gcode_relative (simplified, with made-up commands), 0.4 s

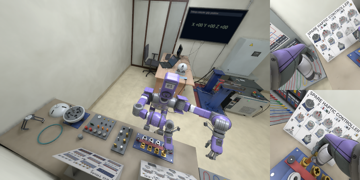R 564 97 124, 1 2 -100, 99 17 2, 7, tips 14 36 124, 23 56 124, 5 61 125, -10 43 56. L 530 354 243, 0 0 -100, -100 0 0, 50, tips 15 -14 124, 24 -80 125, 6 -79 125, -10 -40 66. Base. Camera 961 -102 1000, -75 -21 -63, -31 95 6

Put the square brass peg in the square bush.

T1 G91 G1 X-0.2 Y0.7 Z-7.6 A-0.5 B0.2 C4.6 S0.0
T1 M100 (index) 0.4 1.3 0.1
T1 M100 (middle) 0.0 -1.4 -0.9
T2 G91 G1 X0.0 Y0.0 Z0.0 A0.0 B0.0 C0.0 S50.3
